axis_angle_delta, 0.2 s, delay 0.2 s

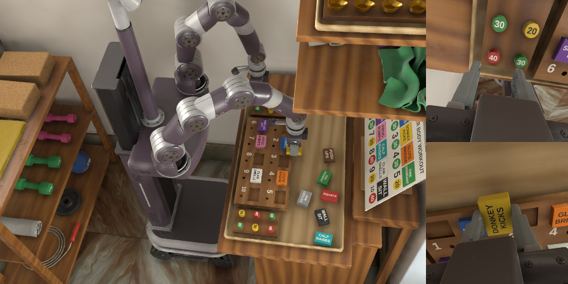R 480 7 849, -1 0 -100, 3 -100 0, 39. L 311 257 873, -1 -1 -100, 0 -100 1, 47. Base. Camera 514 -1093 2443, -18 56 -81, 98 17 -10

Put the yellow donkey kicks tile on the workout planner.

right position: -1.5 -1.6 0.0; rotation: 0.00 0.00 -1.00 38.6; gripper: 2.9
left position: 0.0 0.0 0.0; rotation: 0.94 -0.34 0.01 0.1
base: 0.0 0.0 0.0
